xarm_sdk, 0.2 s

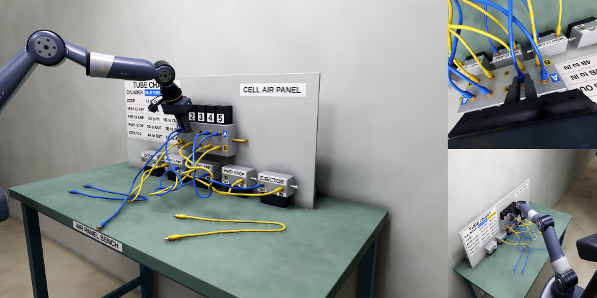R 688 -302 229, 46 2 -89, -3 100 1, 12. Base. Camera -157 -1149 390, 77 61 -20, 62 -78 -1
arm.set_servo_cartesian([688.2, -302.3, 228.6, 179.6, 27.5, -178.5])
arm.set_gripper_position(91)
base.move(0.0, 0.0, 0.0)

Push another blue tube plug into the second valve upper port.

arm.set_servo_cartesian([697.0, -302.1, 229.5, 179.6, 27.6, -178.5])
arm.set_gripper_position(0)
base.move(0.0, 0.2, 0.0)
